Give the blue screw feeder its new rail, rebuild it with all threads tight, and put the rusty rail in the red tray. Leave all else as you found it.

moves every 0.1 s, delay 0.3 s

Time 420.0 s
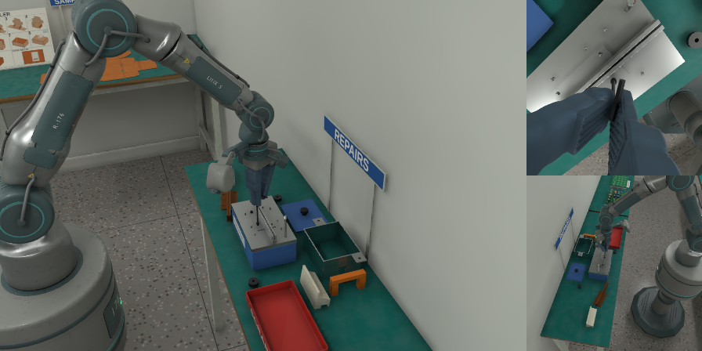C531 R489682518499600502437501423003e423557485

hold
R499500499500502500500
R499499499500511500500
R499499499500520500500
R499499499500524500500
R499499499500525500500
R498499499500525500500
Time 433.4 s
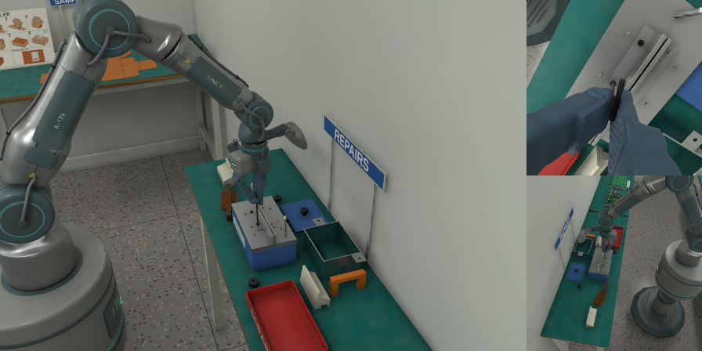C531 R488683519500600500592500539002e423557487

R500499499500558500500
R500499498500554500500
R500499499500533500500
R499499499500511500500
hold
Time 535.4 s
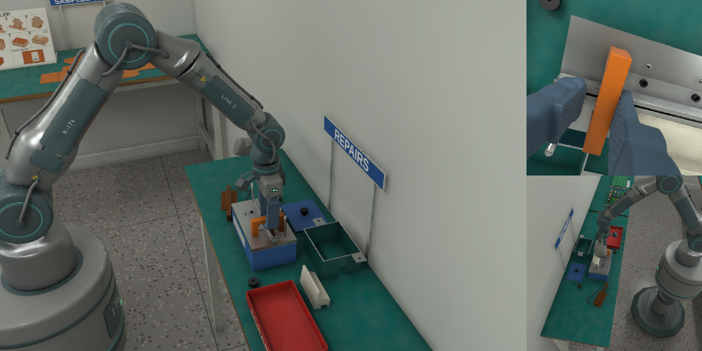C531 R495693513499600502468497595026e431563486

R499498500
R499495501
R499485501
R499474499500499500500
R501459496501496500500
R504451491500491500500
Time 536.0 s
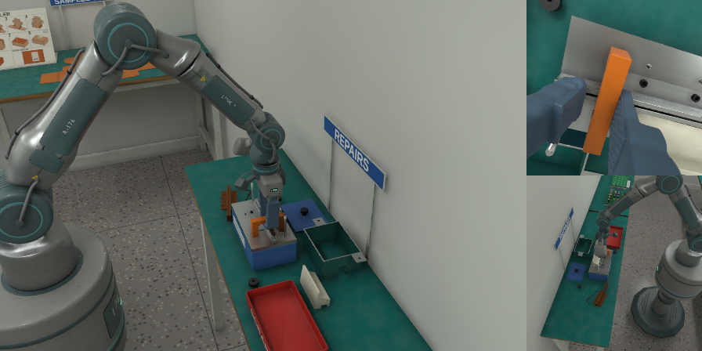C531 R495692514499600502468497595026e430562485

R511461480500479500500
R517480470499467500500
R521493466499462500500
R520497466499461500500
R519498465499461500500
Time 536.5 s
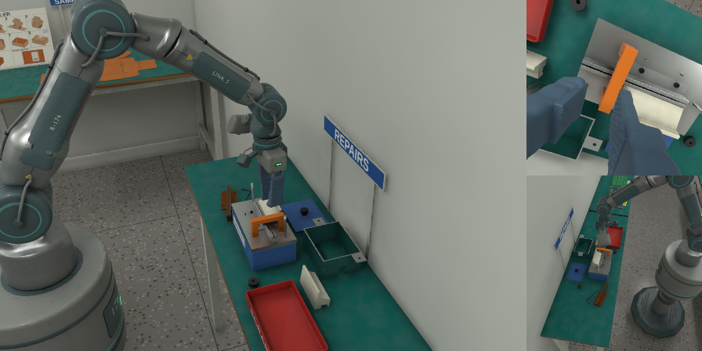C531 R498672508499600503447497585025e424556479

R519499465499461499500
R519502466500461499500
R520506466500461499500
R519518467499462499500
R517530470499466499500
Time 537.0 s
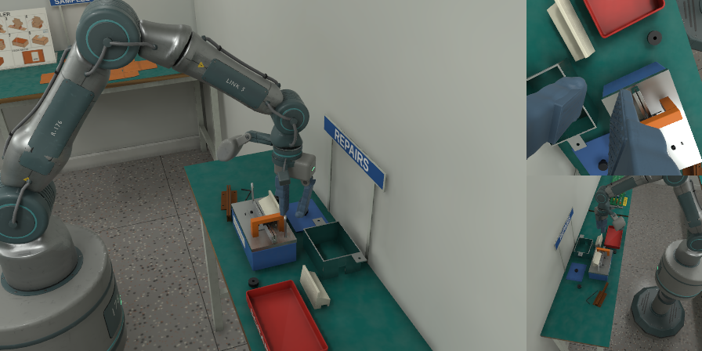C531 R510672489499600501403499526026e430559472

R511543481500478499500
R505552491500490499500
R500555498499496499500
R498550500499499499500
R498530501
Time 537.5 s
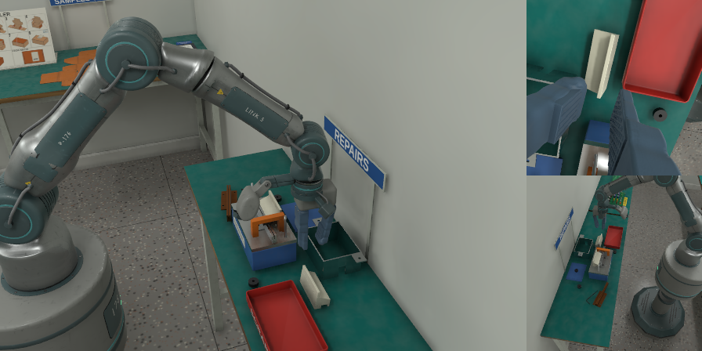C531 R518688474499600501405499470026e443569467

hold
hold
R499498500
hold
hold
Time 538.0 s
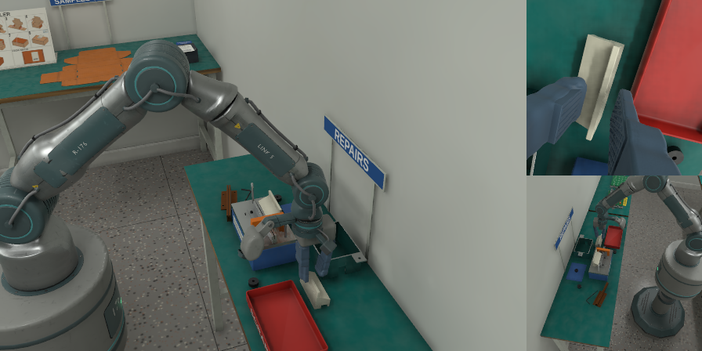C531 R518705474500600500405500468026e448576468

hold
R499498501
hold
hold
hold
R499505500
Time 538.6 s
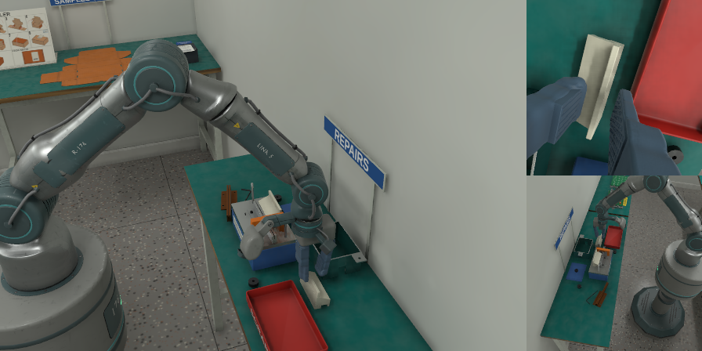C531 R518705474500600500405500468026e448576468

R498510500
R498514499500501500500
R499514499
R499511500
R499508501500500499484
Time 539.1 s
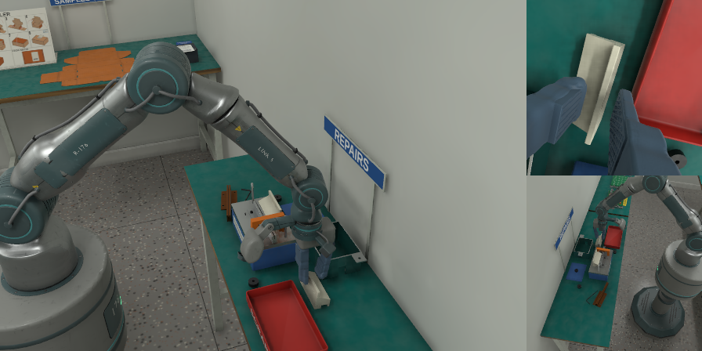C531 R518709474500600500405500469026e450578468

R500504501
R501500500
R501498500
hold
hold
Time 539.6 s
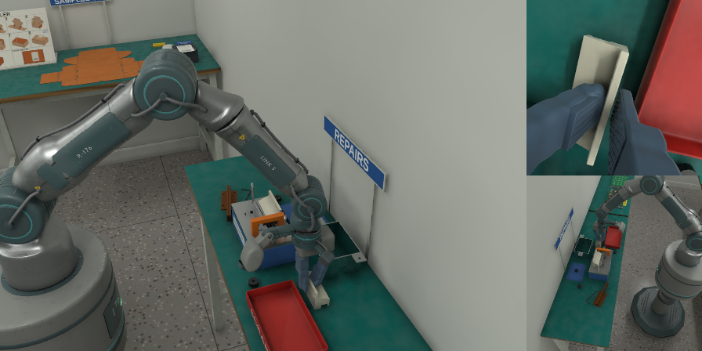C531 R519714474500600500405500469009e452580468

R499499500500500500491
hold
hold
hold
hold
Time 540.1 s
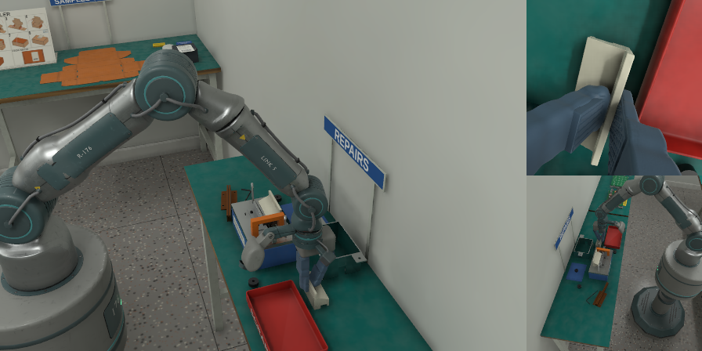C531 R519714474500600500405500469005e452580468

hold
R499478500
R499457500
R498444500
R498443500
R499443501
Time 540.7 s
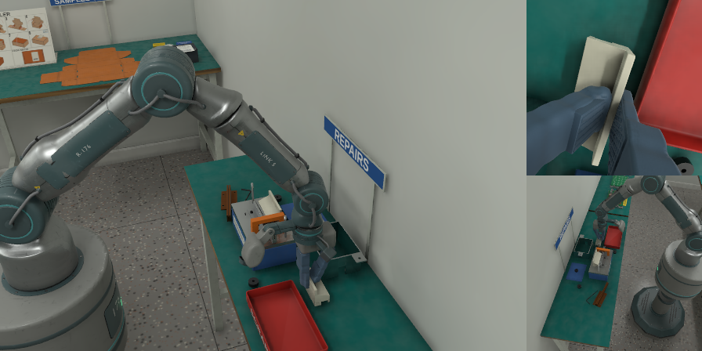C531 R519705474501600500405501469005e448575468

R498444503
R491447510
R483453519
R474467530500500501500
R468481539
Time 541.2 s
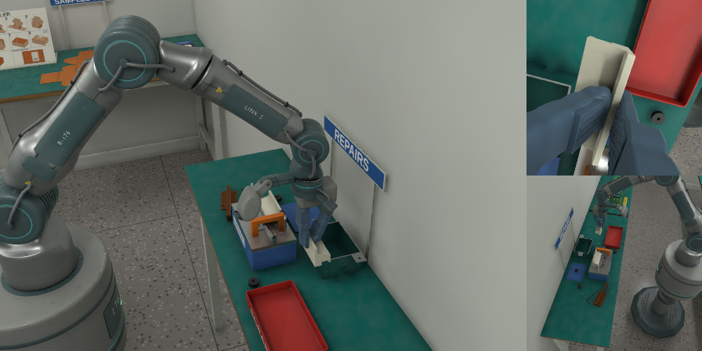C531 R517675476500600500405500469005e435562468

R465492543500499501500
R464497543
R463499543
R463499543501500501500
R463501542
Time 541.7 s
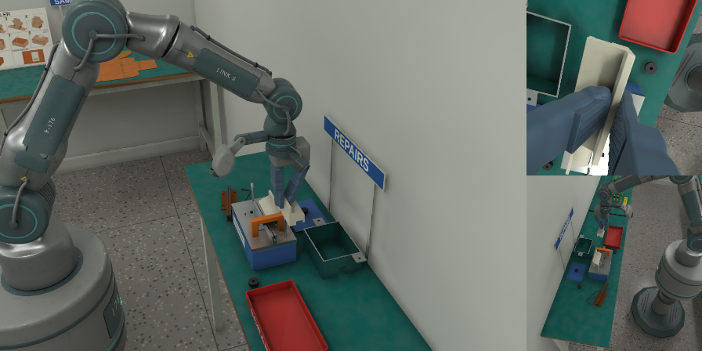C531 R501665497500600499405499468005e421553475

R465506541500500502500
R470519535
R477533527
R487543515
R496544504
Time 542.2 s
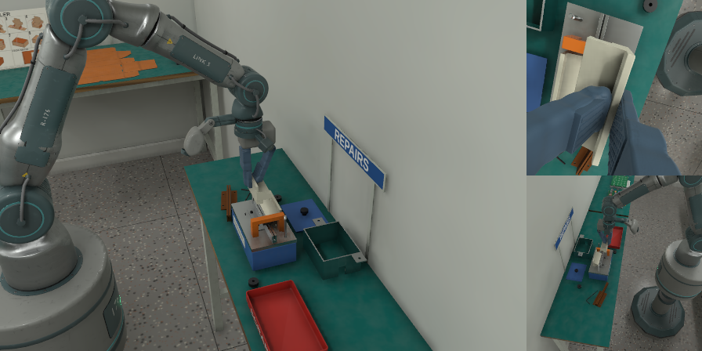C531 R483669520498600498405498469005e414551484

R499528499
R499508498
hold
hold
hold
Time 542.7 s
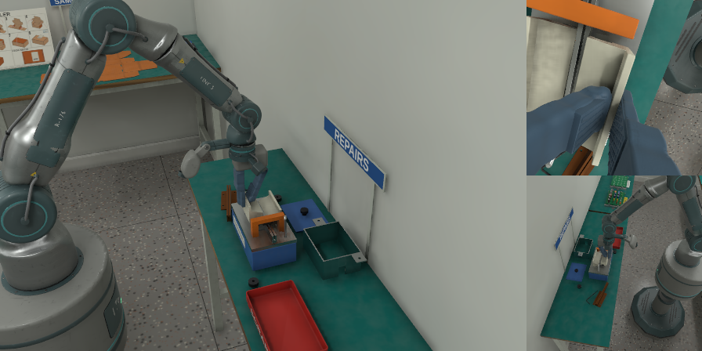C531 R480686524498600499405497469005e420557490

R500499499
hold
R500499498
hold
hold
R499498499
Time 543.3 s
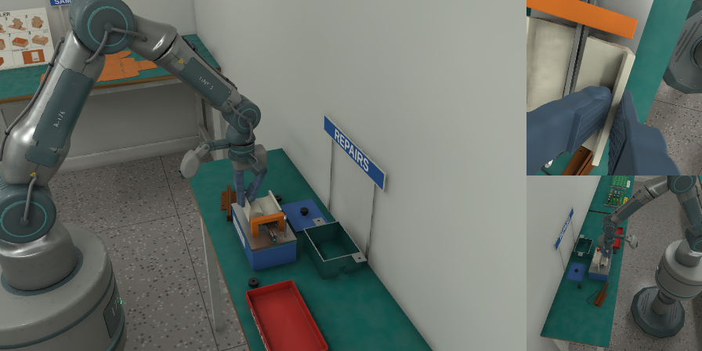C531 R480686524498600499405498468005e421557489

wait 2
R499499498
R499500498500499500500
R499502498
R499504499
R499505499
R499504499
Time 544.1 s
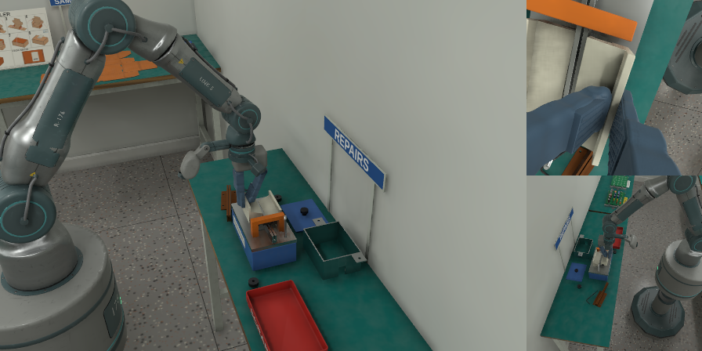C531 R480687523498600499405497468005e421557490

R499504499
R500503499
R500502499
R500502499
R500502499
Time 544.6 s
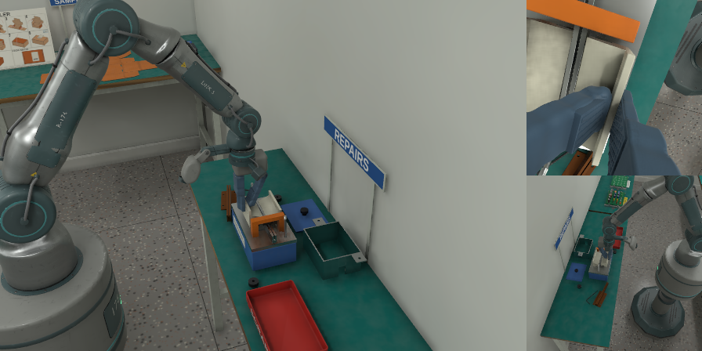C531 R480690523498600499405497468005e423558491

R500502499
R499502499
R499503499
R499503499
R499502499
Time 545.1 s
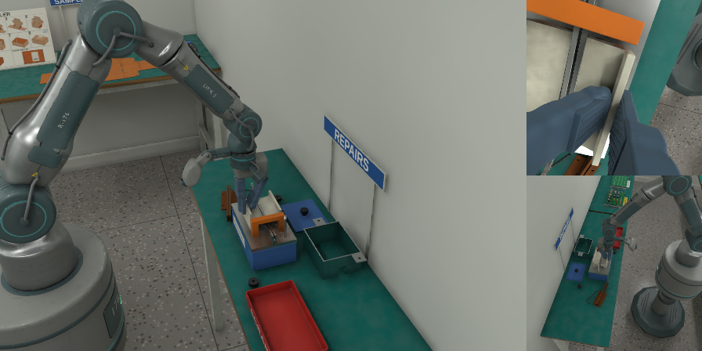C531 R480692523498600499405497468005e424559491

R499502499
R499501499
R499498499
hold
hold
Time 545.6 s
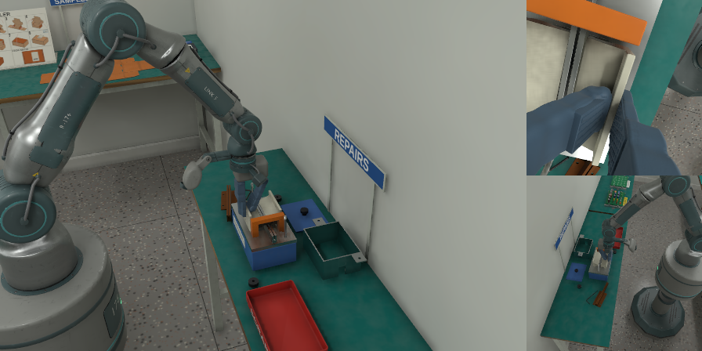C531 R480694523498600499405498468005e424560492

hold
hold
hold
R500499499500500499511
hold
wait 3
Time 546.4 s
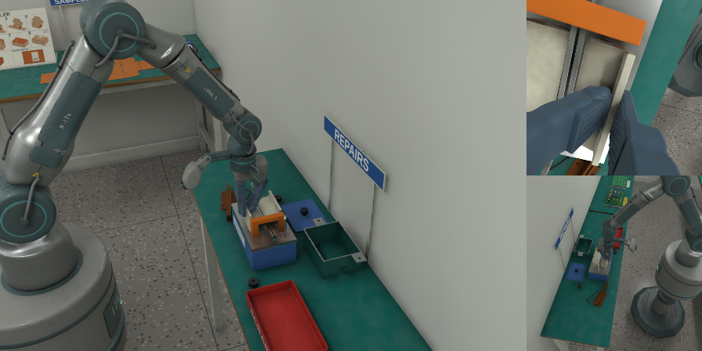C531 R480694523498600499405498468005e424560492

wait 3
R498497499
R498495498
R498486498
R500475498
R507464496
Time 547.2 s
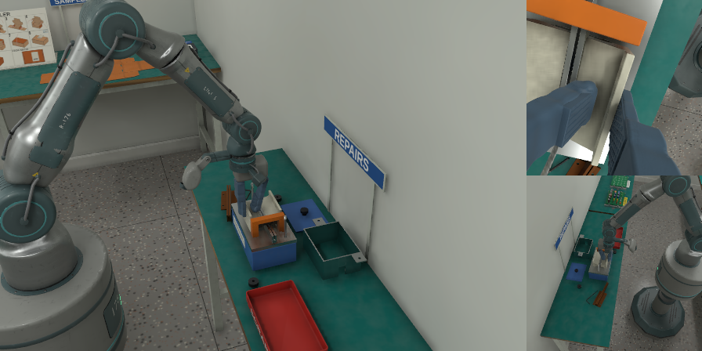C531 R480694523498600499405498468017e424559491

R518460491501500500497
R533473484
R546490479500500500496
R553500477
R554501477500500499500
